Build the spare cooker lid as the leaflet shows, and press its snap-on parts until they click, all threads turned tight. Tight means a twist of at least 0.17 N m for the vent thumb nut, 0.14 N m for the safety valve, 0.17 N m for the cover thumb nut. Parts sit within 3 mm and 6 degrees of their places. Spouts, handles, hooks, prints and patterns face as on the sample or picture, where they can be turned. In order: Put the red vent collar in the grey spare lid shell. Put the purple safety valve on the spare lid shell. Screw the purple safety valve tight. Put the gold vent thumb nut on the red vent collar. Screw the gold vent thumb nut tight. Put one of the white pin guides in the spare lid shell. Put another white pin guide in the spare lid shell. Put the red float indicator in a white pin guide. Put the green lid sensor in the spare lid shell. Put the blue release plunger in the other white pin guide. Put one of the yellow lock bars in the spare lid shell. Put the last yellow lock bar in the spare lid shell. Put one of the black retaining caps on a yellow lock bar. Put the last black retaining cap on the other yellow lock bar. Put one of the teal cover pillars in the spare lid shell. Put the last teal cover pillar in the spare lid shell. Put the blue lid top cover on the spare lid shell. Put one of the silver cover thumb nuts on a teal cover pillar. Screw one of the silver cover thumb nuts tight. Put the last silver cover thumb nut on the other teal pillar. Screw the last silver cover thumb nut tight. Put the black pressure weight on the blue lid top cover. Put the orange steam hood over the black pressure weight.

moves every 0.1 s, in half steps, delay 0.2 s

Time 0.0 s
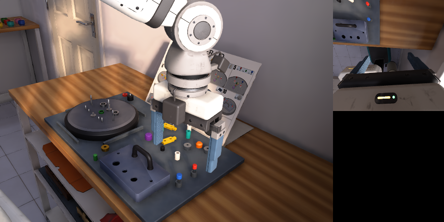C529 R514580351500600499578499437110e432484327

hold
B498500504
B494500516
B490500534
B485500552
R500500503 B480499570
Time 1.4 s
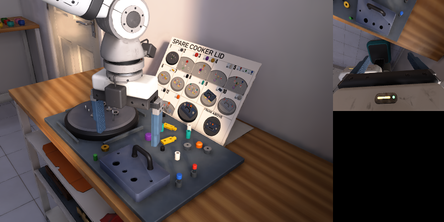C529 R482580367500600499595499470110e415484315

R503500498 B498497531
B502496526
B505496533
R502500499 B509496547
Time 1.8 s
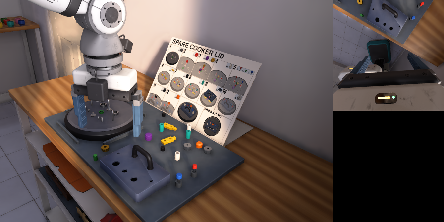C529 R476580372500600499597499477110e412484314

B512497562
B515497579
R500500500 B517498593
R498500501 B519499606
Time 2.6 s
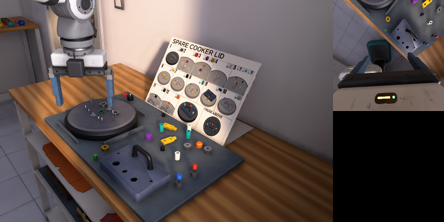C529 R452580402500600500600500507110e408484329

B517502608
B516504594
R497500500 B513506575
B508505557
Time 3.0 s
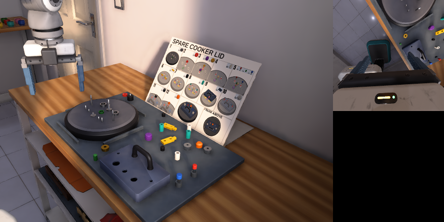C529 R429580418500600500596500529110e402484337

R509498496 B504506536
R502498499500502500500 B502508514
R500500500 B502508499
B503508484
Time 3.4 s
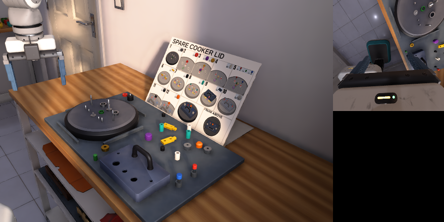C529 R419580422501600499593499537110e400484339

B504508467
B505508447
R503500500 B506508429
B506507416
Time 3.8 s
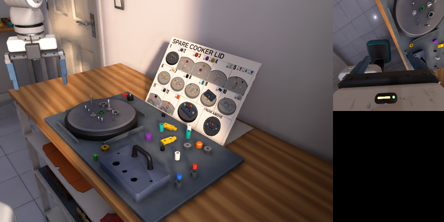C529 R423580423501600500594499533110e400484341

R502500499 B507507405
B507506395
R503500500500502500500 B508505385
B508505378
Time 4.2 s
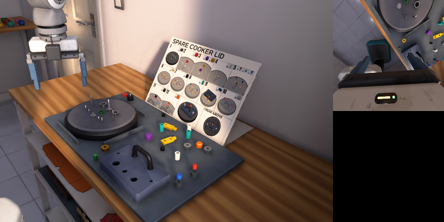C529 R439580422501600499599499517110e403484344

B509503377
B509502377
B509502378
B510500382
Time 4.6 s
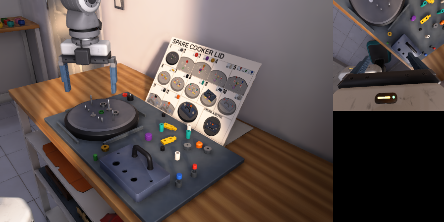C529 R462580414500600499600500493110e407484347

B511498389
B508501399
R492496496 B508499410
B508497427
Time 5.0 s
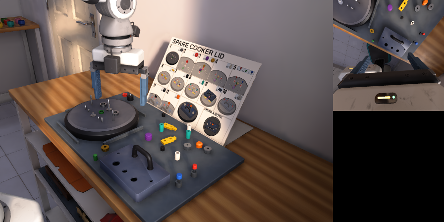C529 R480580400500600499595500470110e412484348

B505498439
R494498499 B503498452
R494498499 B503496469
R504504505500498500500
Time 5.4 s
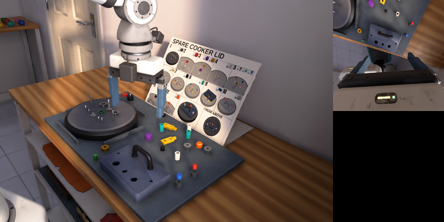C529 R489580391500600499590499457110e415484349

hold
R494496499
hold
hold
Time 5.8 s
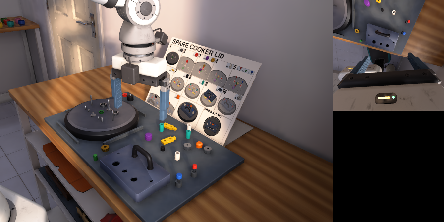C529 R491580390501600499590499456110e416484349

hold
hold
hold
hold
